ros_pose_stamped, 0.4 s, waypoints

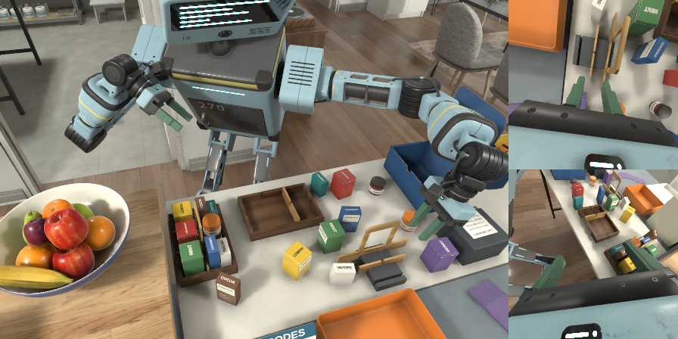R 351 -43 233, 8 81 -58, 91 18 38, 110. L 480 602 135, 17 -28 -94, -88 -47 -2, 32. Base. Camera 1069 342 786, -71 -18 -68, -25 97 1
right_pose: {position: {x: 0.3510, y: -0.0431, z: 0.2328}, orientation: {x: -0.498, y: -0.737, z: -0.403, w: 0.216}}
right_gripper: {position: 0.1100}
left_pose: {position: {x: 0.4805, y: 0.6018, z: 0.1346}, orientation: {x: 0.845, y: -0.508, z: 0.147, w: 0.078}}
left_gripper: {position: 0.0316}
base: {forward: 0.0000, left: 0.0000, turn_left: 0.000}

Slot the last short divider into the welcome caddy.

left_pose: {position: {x: 0.4822, y: 0.6036, z: 0.0916}, orientation: {x: 0.858, y: -0.484, z: 0.153, w: 0.082}}
base: {forward: 0.0000, left: -0.0001, turn_left: 0.000}
